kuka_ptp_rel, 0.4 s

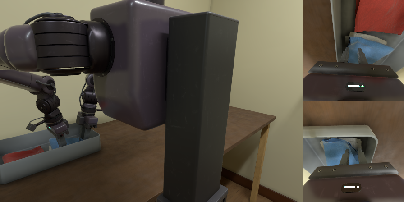R joints 85 19 -109 86 -57 -2 65, 493 -4 860, 5 21 -98, -100 -1 -5, 26. L joints 85 34 -109 94 -56 -2 59, 491 93 861, 6 -21 -98, 100 1 6, 26. Torso joints 774. Base. Camera -333 390 1271, 68 -69 -25, -71 -70 2

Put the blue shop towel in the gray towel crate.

R: PTP_REL {A1 1.52, A2 0.56, A3 1.44, A4 1.41, A5 -2.33, A6 1.10, A7 1.36}
L: PTP_REL {A1 1.78, A2 0.28, A3 1.04, A4 0.69, A5 -2.62, A6 2.11, A7 -0.22}
